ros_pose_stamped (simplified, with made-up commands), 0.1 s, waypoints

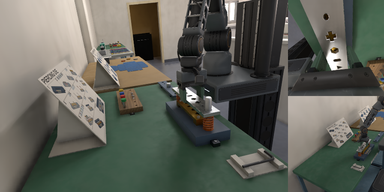R 316 255 106, 0 0 -100, 100 0 0, 56. Base. Camera 592 870 371, -14 -93 -34, -98 19 -11
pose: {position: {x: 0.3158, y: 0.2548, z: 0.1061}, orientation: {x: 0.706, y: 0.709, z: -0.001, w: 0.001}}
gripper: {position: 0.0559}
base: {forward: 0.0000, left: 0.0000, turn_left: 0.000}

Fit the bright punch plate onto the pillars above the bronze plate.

pose: {position: {x: 0.3157, y: 0.2549, z: 0.1060}, orientation: {x: 0.707, y: 0.708, z: 0.001, w: -0.001}}
gripper: {position: 0.0659}
